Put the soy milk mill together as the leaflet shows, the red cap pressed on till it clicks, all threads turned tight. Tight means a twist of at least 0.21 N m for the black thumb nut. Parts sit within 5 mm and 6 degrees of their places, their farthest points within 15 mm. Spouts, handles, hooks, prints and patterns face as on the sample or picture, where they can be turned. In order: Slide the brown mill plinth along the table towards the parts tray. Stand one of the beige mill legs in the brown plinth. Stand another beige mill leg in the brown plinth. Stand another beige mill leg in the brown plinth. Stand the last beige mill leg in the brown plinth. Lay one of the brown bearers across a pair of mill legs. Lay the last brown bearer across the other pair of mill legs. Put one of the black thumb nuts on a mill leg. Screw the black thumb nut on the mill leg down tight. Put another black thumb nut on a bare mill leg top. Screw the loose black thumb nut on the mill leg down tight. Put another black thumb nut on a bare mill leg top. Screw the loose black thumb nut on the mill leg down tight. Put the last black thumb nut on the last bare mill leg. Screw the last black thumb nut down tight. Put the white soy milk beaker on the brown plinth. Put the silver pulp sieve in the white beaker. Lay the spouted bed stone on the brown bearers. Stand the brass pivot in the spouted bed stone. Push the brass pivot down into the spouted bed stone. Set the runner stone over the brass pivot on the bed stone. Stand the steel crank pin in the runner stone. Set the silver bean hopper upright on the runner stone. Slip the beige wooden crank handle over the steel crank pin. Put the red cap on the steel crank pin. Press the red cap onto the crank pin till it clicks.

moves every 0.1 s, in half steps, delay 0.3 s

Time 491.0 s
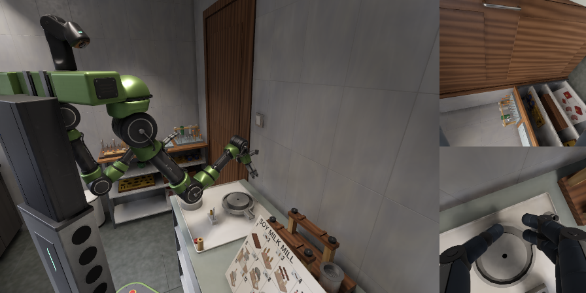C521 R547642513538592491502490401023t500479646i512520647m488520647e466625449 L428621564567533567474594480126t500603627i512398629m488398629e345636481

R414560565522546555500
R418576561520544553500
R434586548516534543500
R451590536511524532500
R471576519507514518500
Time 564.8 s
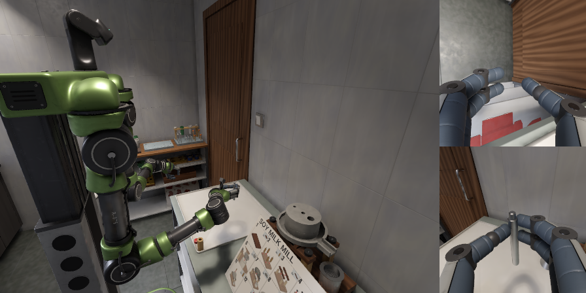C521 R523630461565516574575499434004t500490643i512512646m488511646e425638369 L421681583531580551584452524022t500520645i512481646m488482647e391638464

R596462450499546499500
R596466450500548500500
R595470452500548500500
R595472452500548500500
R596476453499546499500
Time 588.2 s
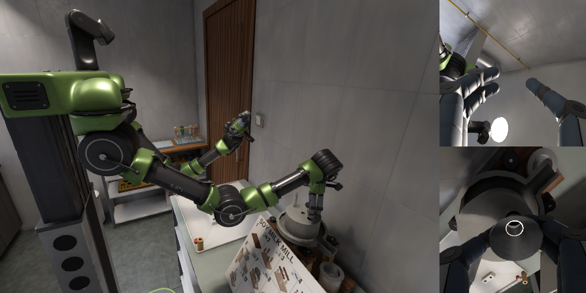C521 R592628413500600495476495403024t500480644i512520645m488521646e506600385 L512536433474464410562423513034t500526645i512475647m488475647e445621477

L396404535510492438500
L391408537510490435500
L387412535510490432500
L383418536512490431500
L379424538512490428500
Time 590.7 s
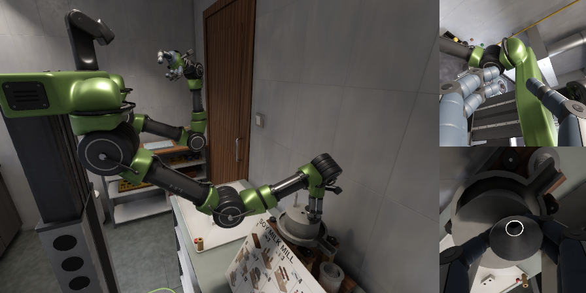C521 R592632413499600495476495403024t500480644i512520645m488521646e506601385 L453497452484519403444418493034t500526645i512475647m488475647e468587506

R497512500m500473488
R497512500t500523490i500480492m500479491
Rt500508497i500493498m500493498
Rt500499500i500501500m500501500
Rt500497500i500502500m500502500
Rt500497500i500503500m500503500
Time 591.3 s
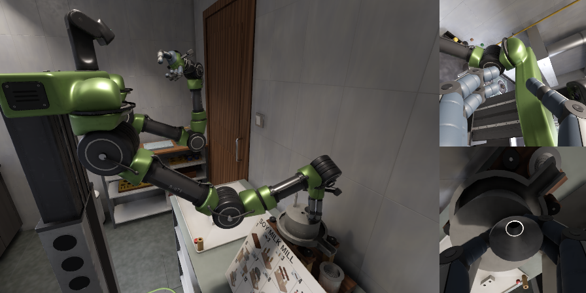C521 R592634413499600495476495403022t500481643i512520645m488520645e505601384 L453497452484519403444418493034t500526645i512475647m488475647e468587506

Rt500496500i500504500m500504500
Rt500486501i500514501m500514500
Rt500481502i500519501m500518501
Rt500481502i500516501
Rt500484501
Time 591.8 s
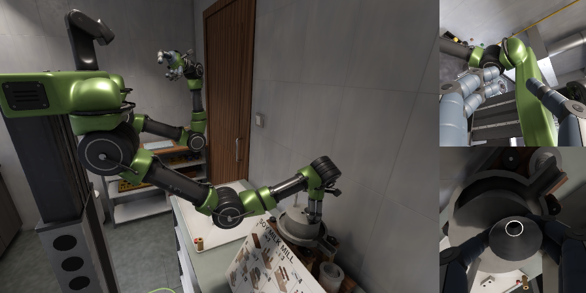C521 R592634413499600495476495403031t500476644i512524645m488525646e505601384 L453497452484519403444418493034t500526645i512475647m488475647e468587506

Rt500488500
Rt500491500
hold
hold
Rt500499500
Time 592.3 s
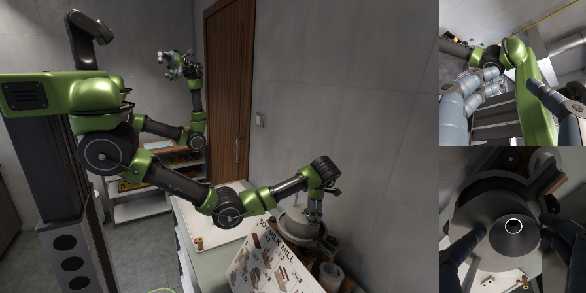C521 R592634413500600496476496403071t500454645i512541646m488541647e505601384 L453497452484519403444418493034t500526645i512475647m488475647e468587506

hold
Rt500501500
Rt500502500
R497498500t500503500
R497484500t500504500
R497464500t500504500i500496500m500496500
R496434501t500511500i500488500m500488500
R490410507t500512500i500488500
R475396521500498500500t500512500i500488500m500488500
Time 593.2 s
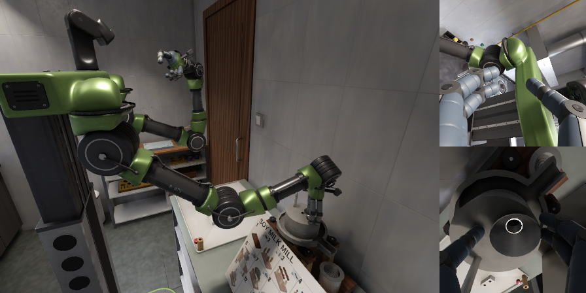C521 R592632413499600496476495403069t500455645i512541646m488541647e506601385 L453497452484519403444418493034t500526645i512475647m488475647e468587506

R456396538500496500500t500511500i500495500m500495500
R430416557500494500500t500505500i500496500m500496500
R409442570501492499500t500501500i500499500m500499500
R393474573501490501500t500507498i500493499m500492498
R385494570501490501500t500502500i500499500m500499500
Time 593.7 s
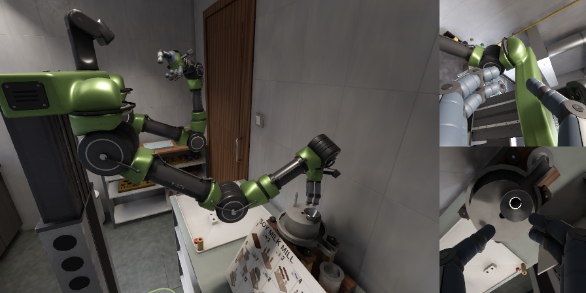C521 R586612418500600496478496403040t500471645i512528647m488528647e508598388 L453497452484519403444418493034t500526645i512475647m488475647e468587506

R379512562501492501500t500509498i500494499m500494499
R375522554501492501500t500499501i500502501m500502501
R376532546501492501500t500498501
R374538539501492501500
R373544532501492501500i500501500m500502500
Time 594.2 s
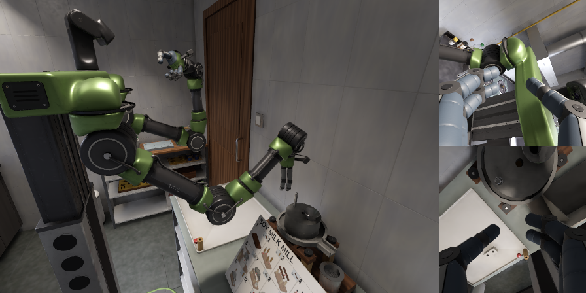C521 R562611433501600497484497401029t500477644i512523646m488523646e496609395 L453497452484519403444418493034t500526645i512475647m488475647e468587506

R373548526501492501500
R374552518501492501500
R375556511501492501500
R378560505501492501500
R380562501501492501500
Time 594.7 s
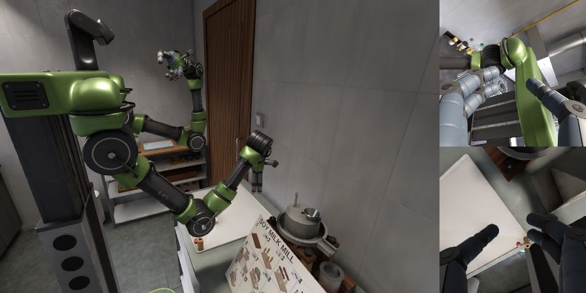C521 R533621440501600498490498400036t500473646i512526647m488526647e477623395 L453497452484519403444418493034t500526645i512475647m488475647e468587506

R381568494501494501500
R383572490501494501500
R387576485501494501500
R390580483501494501500
R397586479501494501500
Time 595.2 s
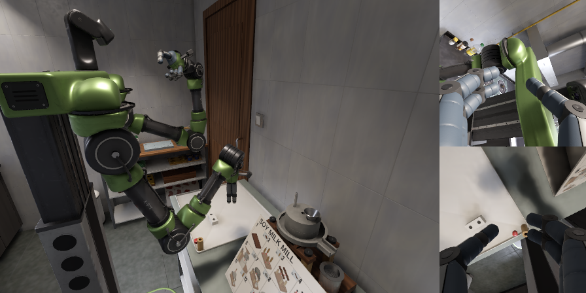C521 R510634440501600498495498400036t500473646i512526647m488526647e454634387 L453497452484519403444418493034t500526645i512475647m488475647e468587506

R402592477501494501500
R410598475501494501500
R419602475501494501500
R436602478
R452596482501496499500
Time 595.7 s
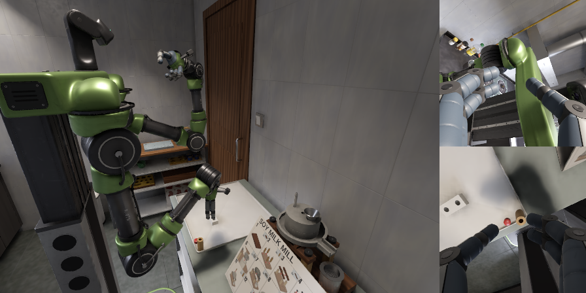C521 R488653436500600499500499400036t500473646i512526647m488526647e430638370 L453497452484519403444418493034t500526645i512475647m488475647e468587506

R471578489501498499500
R485556492
R493530498
hold
hold
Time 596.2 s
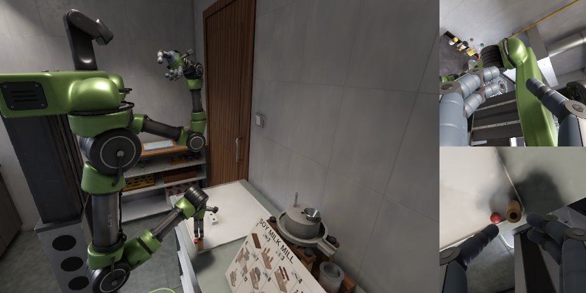C521 R478673433500600500502500400036t500473646i512526647m488526647e417636358 L453497452484519403444418493034t500526645i512475647m488475647e468587506

R499500499
hold
R499502499
R500512500
R500526500
R500542500
R499550499500500500500
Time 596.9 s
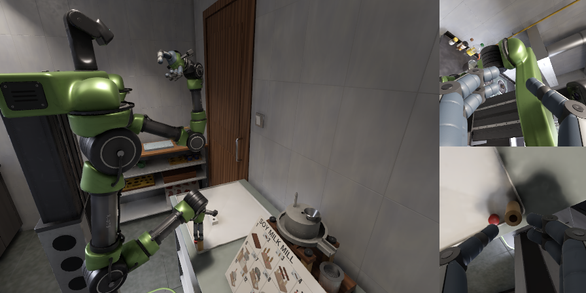C521 R478674433500600500502500400036t500473646i512526647m488526647e416636358 L453497452484519403444418493034t500526645i512475647m488475647e468587506

R499546499
R499538499
R499522499
hold
hold
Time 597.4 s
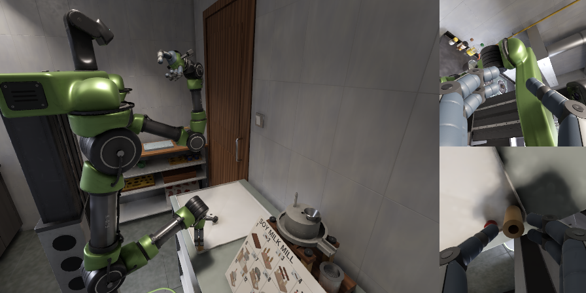C521 R478684433500600500502500400036t500473646i512526647m488526647e416636357 L453497452484519403444418493034t500526645i512475647m488475647e468587506

Rt500505500i500496500m500496500
Rt500511500i500489500m500489500
Rt500509497i500493498m500493498
Rt500503500i500497500m500498500
Rt500503499i500498499m500498499
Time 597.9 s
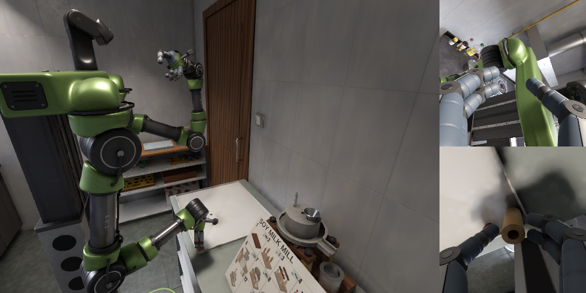C521 R478685433500600500502500400024t500479646i512520647m488521647e415636357 L453497452484519403444418493034t500526645i512475647m488475647e468587506

Rt500516494i500487496m500487496
Rt500529485i500477490m500477491
Rt500533480i500472487m500472487
Rt500531481
Rt500530483m500472487
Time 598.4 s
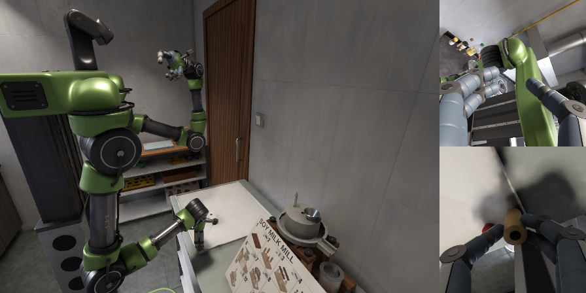C521 R478685433500600500502500400016t500484644i512517646m488518646e415635357 L453497452484519403444418493034t500526645i512475647m488475647e468587506

Rt500529484
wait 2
R500484500
R500466500
R503436500
R504414499
R516390499500502500500
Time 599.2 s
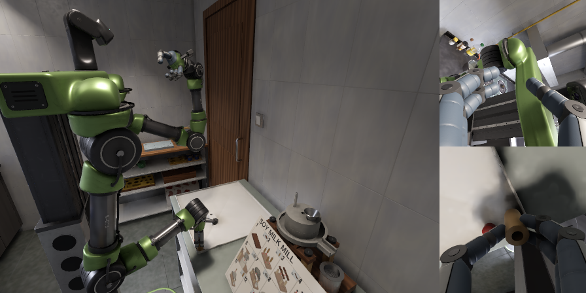C521 R478684433500600500502500400015t500486643i512517646m488518646e416636357 L453497452484519403444418493034t500526645i512475647m488475647e468587506

R528376498500506500500
R544372500500508500500
R557374499499510501500
R569380498499512501500
R581386498499514501500
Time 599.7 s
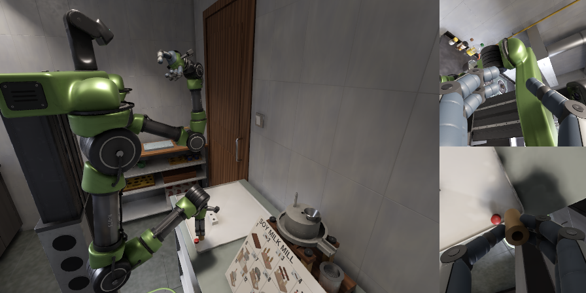C521 R483660433500600500500500400015t500486643i512517646m488518646e422637363 L453497452484519403444418493034t500526645i512475647m488475647e468587506

R589394498500516500500
R596400500499518499500
R603408499499518499500
R609414499499520499500
R613422498500520500500
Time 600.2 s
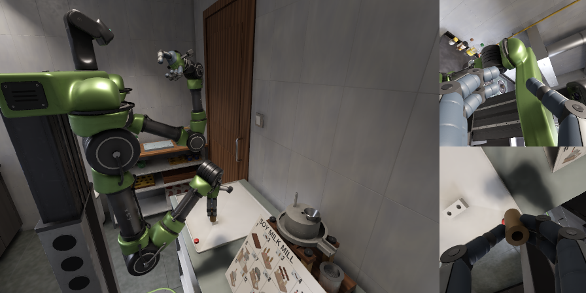C521 R498639433499600500491500400015t500486643i512517646m488518646e444637380 L453497452484519403444418493034t500526645i512475647m488475647e468587506

R617428499500520500500
R622434498500522500500t500528485i500472486m500471486
R625438498499522499500
R625442498499522499500
R626446499500522497500
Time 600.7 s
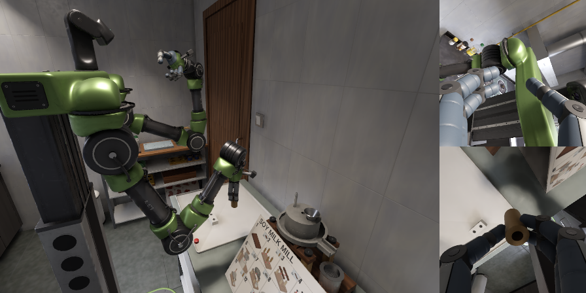C521 R523621433499600500476500403015t500486643i512517646m488518646e469628390 L453497452484519403444418493034t500526645i512475647m488475647e468587506

R627452498500522497500
R630456498500524497500
R632462497500524497500
R633468498500524497500
R625476498500522497500
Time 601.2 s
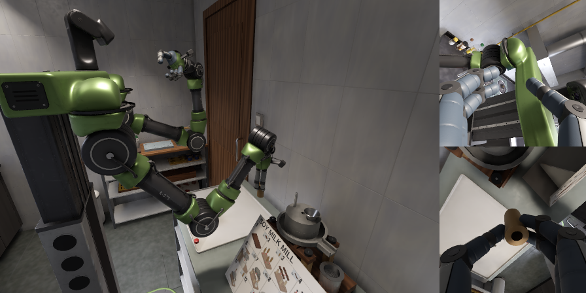C521 R553609433499600499459499409015t500485643i512517646m488518646e490615395 L453497452484519403444418493034t500526645i512475647m488475647e468587506

R612484499500520497500
R582496500500514497500
R555504500500510497500
R527506499
hold
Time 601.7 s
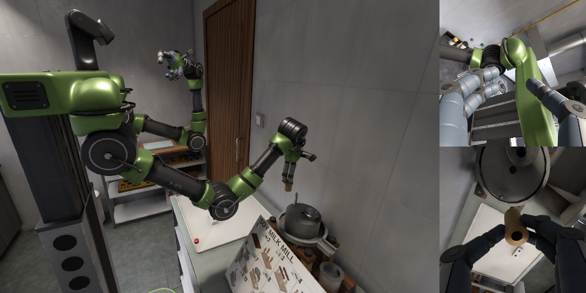C521 R577604432499600499446499416015t500485643i512517646m488517646e504600396 L453497452484519403444418493034t500526645i512475647m488475647e468587506

R500500500
hold
hold
R499502501497500503500
R497504503491500505500
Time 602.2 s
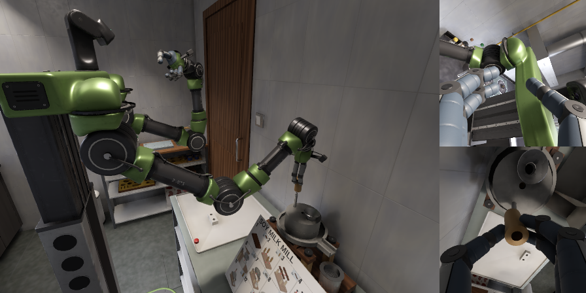C521 R583605432500600499443499418015t500485643i512517646m488517646e505598396 L453497452484519403444418493034t500526645i512475647m488475647e468587506

R497512503488500508500
R496518501488500508500
R496522501
R497522500
R497524500
R497530497
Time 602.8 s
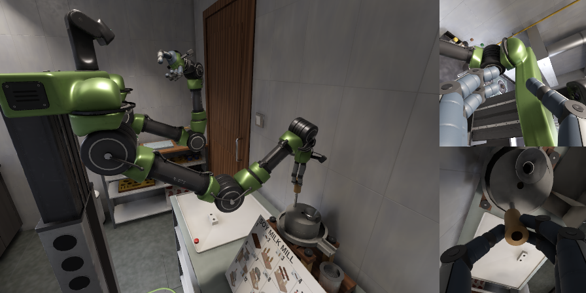C521 R583608433495600493443491418015t500485643i512517646m488517646e506596398 L453497452484519403444418493034t500526645i512475647m488475647e468587506

R497544497
R499556499
R497560500
R497556500t500528486i500472486
R496542498
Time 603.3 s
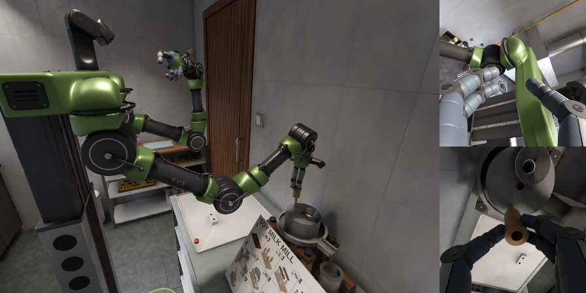C521 R583615433494600492443491418015t500485643i512517646m488517646e503600397 L453497452484519403444418493034t500526645i512475647m488475647e468587506

R496530498
R497514500
hold
R497502500
hold
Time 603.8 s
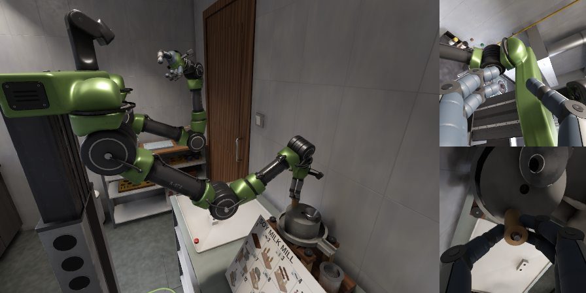C521 R583625433494600492443491418015t500484644i512516645m488517645e501603396 L453497452484519403444418493034t500526645i512475647m488475647e468587506

hold
R497500500t500515494i500486494m500485494
Rt500499500i500499500m500499500
Rt500499500i500501500m500501500
R497500500t500498500i500502500m500502500
Rt500497500i500503500m500503500
Rt500492500i500507500m500507500
Rt500491501i500509500m500508500
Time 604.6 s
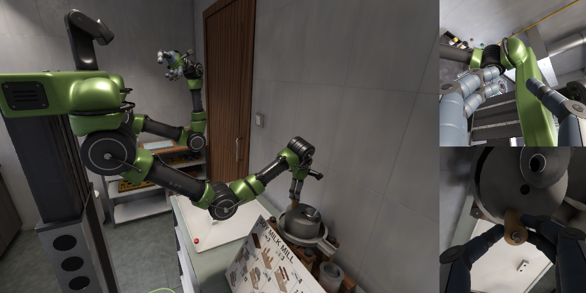C521 R583625433495600493443491418020t500482644i512519646m488519646e501603396 L453497452484519403444418493034t500526645i512475647m488475647e468587506

hold
Ri500503500m500503500
R497496497
hold
hold
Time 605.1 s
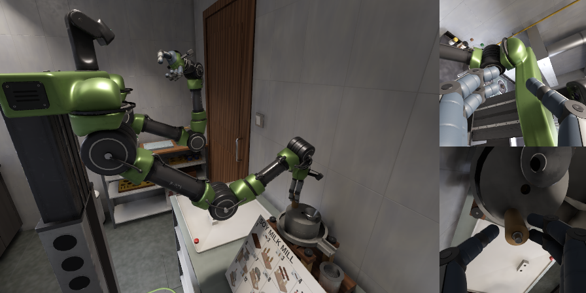C521 R583625433495600492443491418037t500473645i512527646m488527646e501603396 L453497452484519403444418493034t500526645i512475647m488475647e468587506

R499494499 L496496498
R497486500i500500501e504484502 L496488498e499490499
R497472500m500500501e501470501 L496472498e499476499
R497456500e501454501 L497456500e499460499
R496442498e504444502 L496444498e501446501
R496434498e506440503 L496436498e504438502
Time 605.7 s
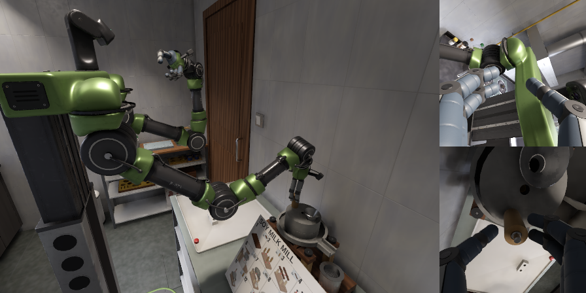C521 R583623432494600492443491418038t500473645i512527647m488527646e501602396 L453495452484519403444418493034t500526645i512475647m488475647e468585506

R497436497e506440503 L496438498e503442500
R499442499e504440502 L497442500e500446500
R499444499e504440502 L497444500e500448500
R497444500e504442502 L497444500e500448500
R497448500e503444503 L496448498e499452499
